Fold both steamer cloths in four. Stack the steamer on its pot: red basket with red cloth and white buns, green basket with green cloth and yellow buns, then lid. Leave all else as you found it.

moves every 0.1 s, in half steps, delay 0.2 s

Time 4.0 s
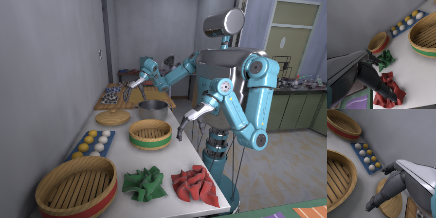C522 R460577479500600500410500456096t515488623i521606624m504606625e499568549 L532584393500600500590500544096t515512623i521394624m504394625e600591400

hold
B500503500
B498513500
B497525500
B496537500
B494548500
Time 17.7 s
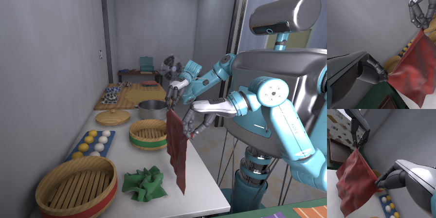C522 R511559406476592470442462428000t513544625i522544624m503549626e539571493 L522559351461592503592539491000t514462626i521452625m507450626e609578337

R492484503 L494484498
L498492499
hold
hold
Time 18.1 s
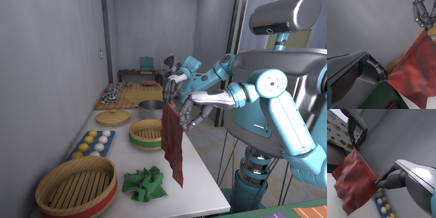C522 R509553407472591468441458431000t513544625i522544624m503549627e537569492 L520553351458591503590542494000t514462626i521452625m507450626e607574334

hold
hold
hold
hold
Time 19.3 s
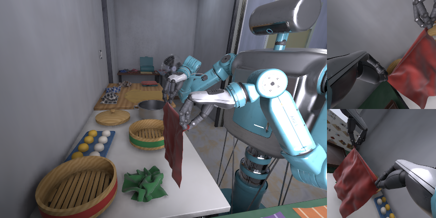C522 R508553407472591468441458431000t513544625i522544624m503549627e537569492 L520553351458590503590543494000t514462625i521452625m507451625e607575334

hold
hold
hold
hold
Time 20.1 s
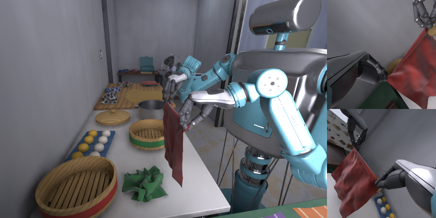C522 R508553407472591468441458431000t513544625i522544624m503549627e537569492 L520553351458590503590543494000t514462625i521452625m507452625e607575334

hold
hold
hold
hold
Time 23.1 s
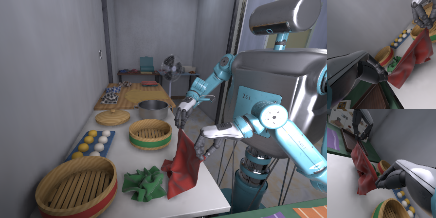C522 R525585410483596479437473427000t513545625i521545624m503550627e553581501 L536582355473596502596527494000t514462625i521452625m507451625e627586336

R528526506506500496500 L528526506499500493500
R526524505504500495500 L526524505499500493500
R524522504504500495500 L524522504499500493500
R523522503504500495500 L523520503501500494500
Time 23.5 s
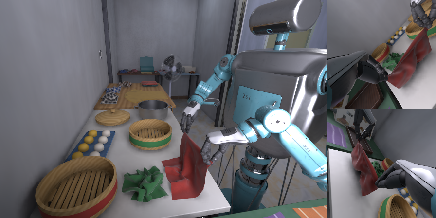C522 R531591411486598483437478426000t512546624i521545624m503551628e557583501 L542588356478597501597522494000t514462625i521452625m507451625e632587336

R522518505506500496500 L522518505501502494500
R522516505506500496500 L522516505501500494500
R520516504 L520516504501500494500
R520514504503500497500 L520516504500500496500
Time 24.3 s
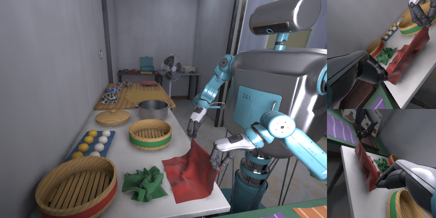C522 R540598413491599489436486425000t512546624i521545624m503551628e562586502 L551595358485599501599515494000t514462625i521452625m507451625e640589337

hold
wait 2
R494502499501502498500 L496500498
R490502498 L491502496
R487504494503500499500 L487504494501500498500
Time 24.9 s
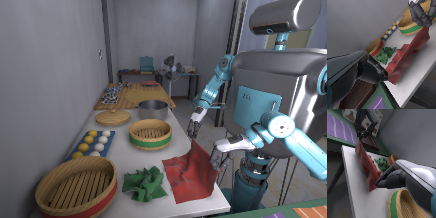C522 R540598413491599489436486425000t512546624i521545624m503551628e562586502 L551595358486599501599514494000t514462625i521452625m507451625e640589337

R485504494503500499500 L486504496499500497500
R483506495 L483506495499500497500
R481506494503502497500 L481508494500500496500
R477508492503502497500e482494490 L477510492
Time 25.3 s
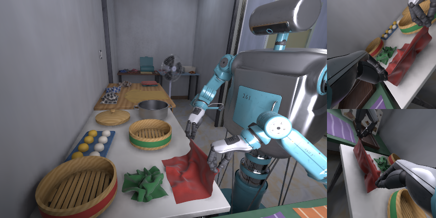C522 R537599412492599491435488425000t512546624i521545624m503551628e561586500 L549596357487599501599513494000t514462625i521452625m507451625e638588337

R474510491503502497500 L475510491500500496500
R472512490503502497500 L472512490500500496500
R468514488503504497500 L470514489500500496500
R466516488503504497500 L468518488500500496500
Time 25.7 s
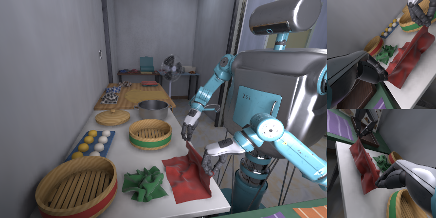C522 R533601410494600493434491426000t512546624i521545624m503551628e558585498 L544598355491600501599509494000t514462625i521452625m507451625e634588337

R464518487503504497500 L464520487498500495500
R462520488503506497500 L464522487499500493500
R462524488504506495500 L463524486
R464526487504506495500 L464528487500500496500
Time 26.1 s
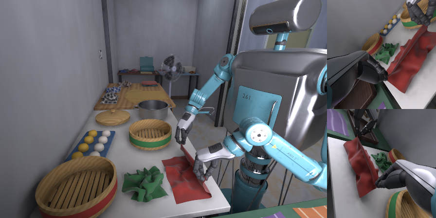C522 R526604408496600496432494427000t512546624i521545624m503551628e556584495 L537602353494600500600506494000t514461625i521452625m507451625e628587337

R466528488503506497500 L464530487500500496500
R465528489503506497500 L468530488500500496500
R469528491503506497500 L472530490500500496500
R474526491503504497500 L474530491500500496500
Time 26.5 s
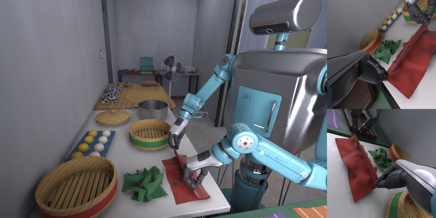C522 R518610405499600499428499430000t512546624i521545624m503551628e554584490 L530608350498600500600502494000t514461625i521452625m507451625e622585338

R477524492503504497500 L477528492500500496500
R479522493 L481526494
R483522495501502498500 L483526495499500497500
R486520496503502499500 L487522494
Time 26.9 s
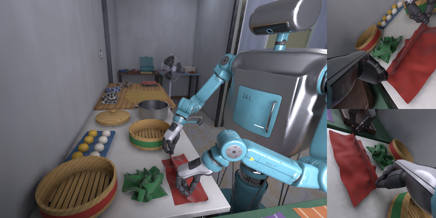C522 R513615403502600502426502433000t512546624i521545624m503551628e552584486 L524614349502600500600498494000t514461625i521452625m507451625e617583339

R488516497503502499500 L487520494499500497500
R490514498 L491518496
R492512499501502498500 L493514497499500497500
R492512499 L494512498
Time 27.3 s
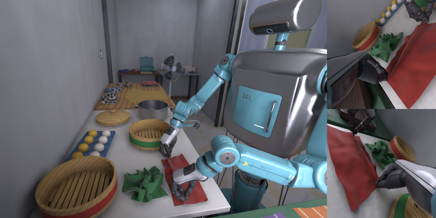C522 R510619402503600503426504433000t512546624i521545624m503551628e552584484 L522618348504600500600496494000t514461625i521452625m507451625e614583340

R494510499 L494512498
R496506500 L496508498
hold
hold
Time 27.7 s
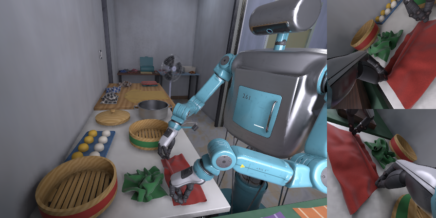C522 R509621402504600503425505434000t512546624i521545624m503551628e552584483 L520621347505600500600495494000t514461625i521452625m507451625e613582341

hold
Rt505524489i498488494m502489493 Lt504473488i498515493m498507496
Rt504504497i500503500m501503498 Lt503490495i499498500m498496499
Rt503482501i502520502m501513499 Lt502511500i500482501m499481501
Rt503476501i501526502m501522500 Lt502519500i501478500m500477501
Rt504474501i501522502m502517498 Lt502521500i500478499m500480500
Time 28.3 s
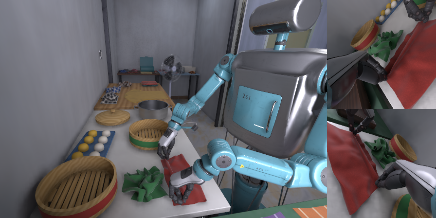C522 R508621402504600503425505434000t512547623i521547624m503555627e552584483 L520621347505600500600495494000t513461624i521449626m504449624e613582341

Rt501485500i499512500m501510499 Lt500511500i500489500m499491500
Rt500494499m500502498
hold
Rm500499500 Lt500499500i500501500
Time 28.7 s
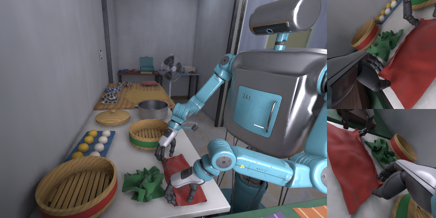C522 R508621402504600503425505434035t515521625i522571626m504573626e552584483 L520621347505600500600495494037t515479624i521427625m504427625e613582341

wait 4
R500498500
L500498500
L498498499
L498498499
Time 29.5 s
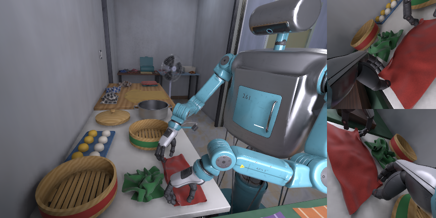C522 R509621402504600503425505434036t515521624i522572626m504572625e552584483 L520621347505600500600495494036t515479625i521428626m504427626e613582341

R498498499
hold
hold
hold
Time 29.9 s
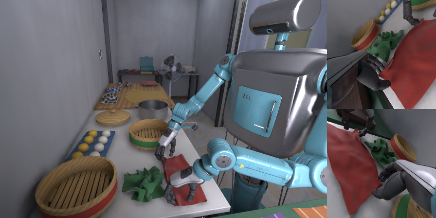C522 R508621402504600503425505434036t515521624i522572626m504572625e552584483 L520621347505600500600495494036t515479625i521428626m504427626e613582341

hold
R502492501500498500500 L500490500500504500500
R504482502499496502500 L503480499500506500500
R504470500497492503500 L503470497501508503500
R506466501497492503500 L505468498500510504500
R506464501497492503500 L505464498500510504500
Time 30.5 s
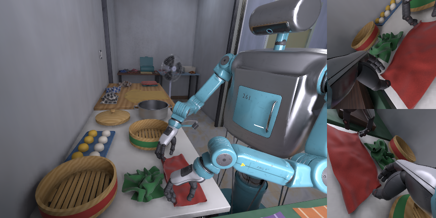C522 R509618402503600503426504432036t515521624i522572626m504572625e551583484 L520618347505600499600495491036t515479625i521428626m504427626e612582340

R506466502497492501500 L505464498500510504500
R506470501497492501500 L505470498501508503500
R504474500499494502500 L503476499501508503500
R502486501499496502500 L501486498
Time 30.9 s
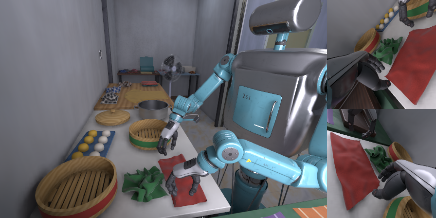C522 R510611402501600500431501428036t515521624i522572626m504572625e550582486 L521611347501600499599499484036t515479625i521428626m504427626e613581337

hold
R500500500 L500500500
hold
hold
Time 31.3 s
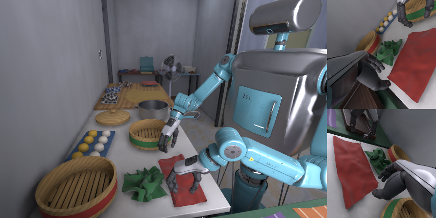C522 R510608402500600500432500426036t515521624i522572626m504572625e549581486 L522608346500600500598500482036t515479625i521428626m504427626e613580336

R509498493500494500500 L500500500500508500500
R519496486500488500500 L498498499500514500500
R524494480500482500500 L498498499500518500500
R525494478500482500500 L498500499500520500500
R526494474500480500500 L498500499500522500500
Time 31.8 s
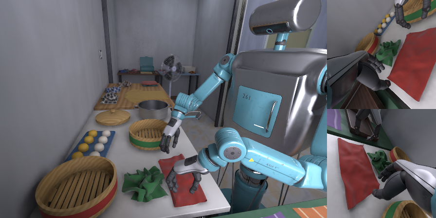C522 R513608400500600500436500423036t515521624i522572626m504572625e548581486 L521608346500600500597500475036t515479625i521428626m504427626e613579335

R529494473500480500500 L498498499500524500500
R531494470500478500500 L498498499500528500500
R532496466500476500500 L498500499500530500500
R530496461500474500500 L498500499502532501500
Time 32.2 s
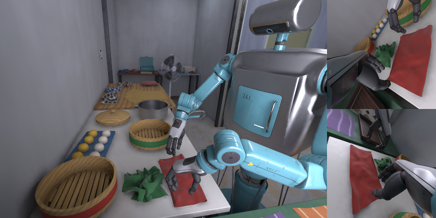C522 R518606395500600500448500414036t515521624i522572626m504572625e548581483 L521608346500600500592500460036t515479625i521428626m504427626e611577333

R532498457501472498500 L497500501502532501500
R531498453501470498500 L496498500500534500500
R531500448498470499500 L496500500500536500500
R528502445498472499500 L497502501500536500500
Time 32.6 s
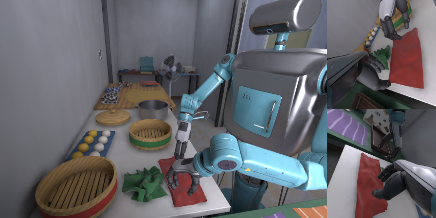C522 R525606387500600501466501406036t515521624i522572626m504572625e546580478 L520608346500600500580500440036t515479625i521428626m504427626e608574331

R528504445498472499500 L497504501500536500500
R525508443498472499500 L497506501500536500500
R522514444497474501500 L497512501502534501500
R519518445497476501500 L497516501502532501500
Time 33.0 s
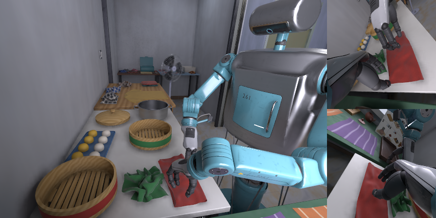C522 R531606375500600500486500401036t515521624i522572626m504572625e545578468 L520608346500600500561500421036t515479625i521428626m504427626e603569331

R518520449497478501500 L497518503502530501500
R513522451498478499500 L497518501502528501500
R512524453498480499500 L497520501502526501500
R508522456496484500500 L497518501500524500500
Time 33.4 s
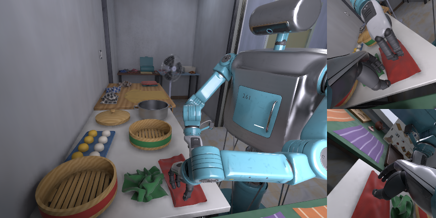C522 R535610364500600499503499400036t515521624i522572626m504572625e545576459 L519612347499600502542502409036t515479625i521428626m504427626e597565333

R509522458496486500500 L497518503500522500500
R508520462498486499500 L497516501500518500500
R506518466498486499500e500478465 L498514499502516501500
R502510479e495482481 L500508500502510501500
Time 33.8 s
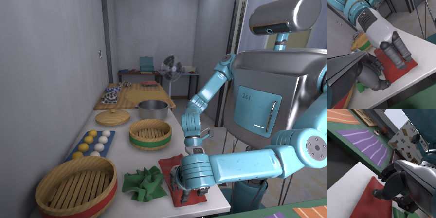C522 R537615355501600497515497401036t515521624i522572626m504572625e547573450 L519616347499600503526503403036t515479625i521428626m504427626e590559336

R501504494499498502500e496492494 L499504502500504500500
R500500500
L500500500
hold
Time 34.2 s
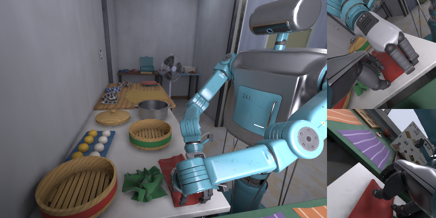C522 R537617351501600497520497402036t515521624i522572626m504572625e547570445 L519617348499600504520504402036t515479625i521428626m504427626e586555339

hold
R500504500 L500502500
R500508500e495496502 L500506500
R501514498e493494501 L500512500
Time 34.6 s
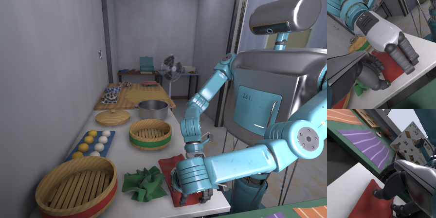C522 R537617351501600497520497402036t515521624i522572626m504572625e546570445 L519617347499600504520504402036t515479625i521428626m504427626e586555339

R498516499e494494499 L500518500
R501520498e496496498 L500520500
R499518497e497496497 L500518500
R499514497e496496498 L502516501
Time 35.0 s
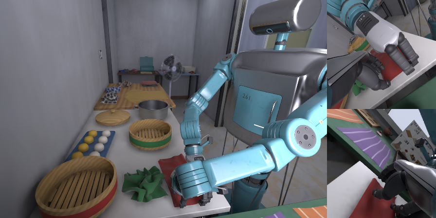C522 R537620351501600497520497402036t515521624i522572626m504572625e546569445 L519620347499600504520504402036t515479625i521428626m504427626e585554340

R501510498e496496498 L500510500
R500506500e497496501 L500504500
hold
Rt500500501
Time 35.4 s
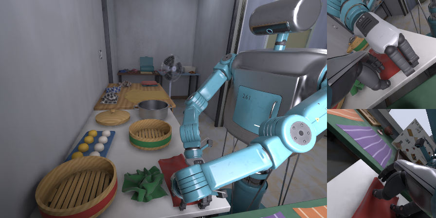C522 R537623351501600497520497402036t515521624i522572626m504572625e545568445 L519622347499600504520504402036t515479624i521428626m504427626e583553342

Lm501500500
hold
R499502502t500504500i500494500m500495500 L499502502t500495500i500506500m500506500
R498502504t500506500 L498502504
R499502506i500494500m500495500 L499502506t500495500i500506500
R499502506t500505500i500494500m500494500 L499502506t500495500i500506500m500506500
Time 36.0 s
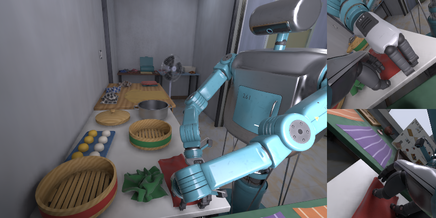C522 R537622351500600497520497402032t516523625i522570626m504570626e544568445 L519622348499600503520503402032t515477625i521431626m504430626e583552342

R499502508t500505500i500494500 L499502506t500495500i500506500m500505500
R499502508t500505500i500494500m500494500 L499502508t500495500i500506500m500505500
R499502508t500505500i500493500m500494500 L499502508t500495500i500507500m500506500
R499502506t500505500i500493500m500494500 L499502506t500495500i500507500m500505500
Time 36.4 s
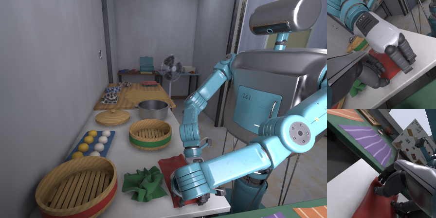C522 R537622352501600497520497402018t515529625i522562626m504563626e544568446 L518622349499600503520503402019t516472625i521438626m504437625e583553342

R498502506t500505500i500493500m500494500 L499502506t500494500i500507500m500505500
R498502506t500505500i500493500m500494500 L499502508t500494500i500507500m500505500
R497502507t500506500i499492499m500494500 L499502508t500493500i500507499m500505500
R499502508t500506500i499492498m500494500 L499502508t500493499i500507498m500505500
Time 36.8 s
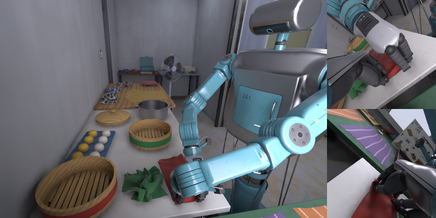C522 R536622354501600497520497402006t515535625i522555626m504556626e544569448 L518622350499600503520503402008t516467625i521446626m504443625e584554342

R499502508t500507499m500493499 L499502508t500493499m500505500
R499502508t501505499i500496499m500497499 L499502508t500492499m500505500
Rt502516495i499490496m500494497 Lt500496499i500501500
Rt503526490i498483493m501491495 L499504502t501486496i499506498m500504498
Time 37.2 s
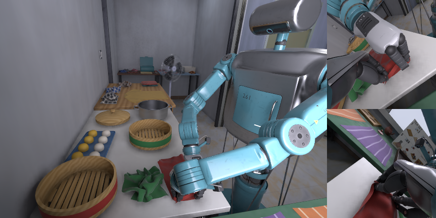C522 R536622355501600497520497402000t514536626i521551626m504552627e543569449 L518622352499600503520504402000t516463625i521452625m504448626e584555343

Rt504532485i497479490m501488493 Lt502475490i498513494m501508495
Lt503468485i498517491m501510494
R500502500t504532486 Li497516492
hold
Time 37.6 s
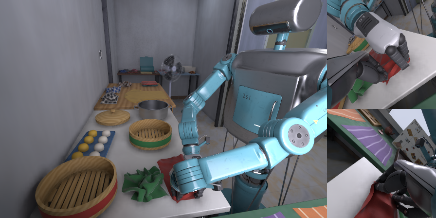C522 R536622356501600497520497402000t515537625i521549625m504552626e543569450 L518622353499600504520504402000t516461625i522455624m504450626e584555343

hold
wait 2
R499498502 L499498502
R499492502 L499494502
R498484504 L498486504498498499500t504471487
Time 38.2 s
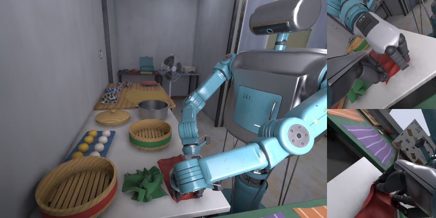C522 R536622356501600497520497402000t515537625i522549625m504551626e543569450 L518622353499600504520504402000t515460625i522454624m503450626e584555343

R498478506502500501500 L498478506498496499500
R499472506 L498472506497496501500
R499470506504500500500 L499470506497496501500
R499472506 L499472508498496499500
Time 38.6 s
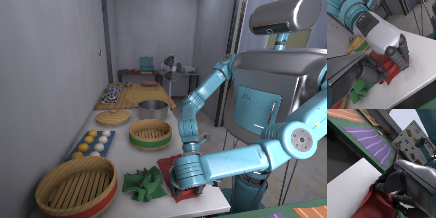C522 R536620357500600497520497402000t515537625i522549625m504551626e542569451 L517620353500600503521503402000t514459624i522454624m503450626e586558341

R499474506 L498474506498496499500
R498480504502500501500 L498480504498496499500
R498486504 L498488504
L499494502
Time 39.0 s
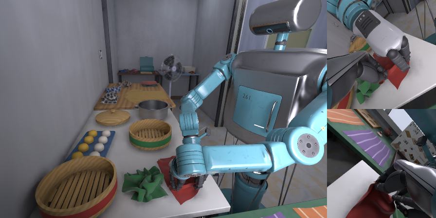C522 R536614358500600499520499402000t515537625i522549625m504551626e540567452 L517614355500600501524501403000t514459625i522454624m503450626e589560339

hold
hold
hold
hold
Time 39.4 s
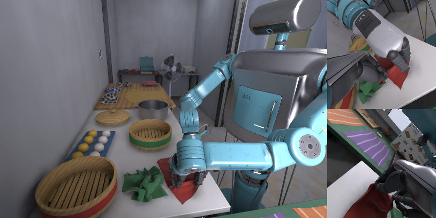C522 R535612358500600500520500402000t515537625i522549625m504551626e539566452 L517612355500600500525500403000t514459625i522454624m503450626e589560339

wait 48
R501504498 L500504500
R501508498 L500508500500502500500
R502514496498500499500 L500514500
R502520496 L500518500502504501500
R501524494498500499500 L500524500504504502500
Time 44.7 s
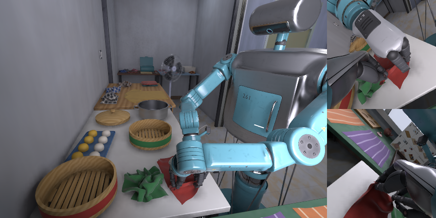C522 R535613358500600500520500402000t515537625i522549625m504551626e539566452 L517613355500600500524500403000t514459624i522454624m503450626e589560339

R501526494497500501500 L498526499504504502500
R501526494496500500500 L498524499502504501500
R501522494 L498520499502504501500
R502516494 L500516500
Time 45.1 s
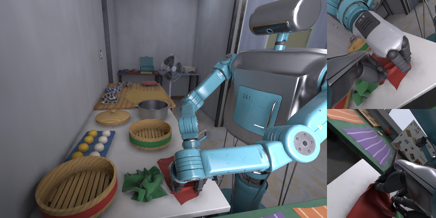C522 R536618357500600498520498402000t515537625i522549625m504551626e541568451 L517618355499600503522503402000t514459624i522454624m503450626e587559341

R502512496 L500512500
L500506500500502500500
hold
L500498500500500500500
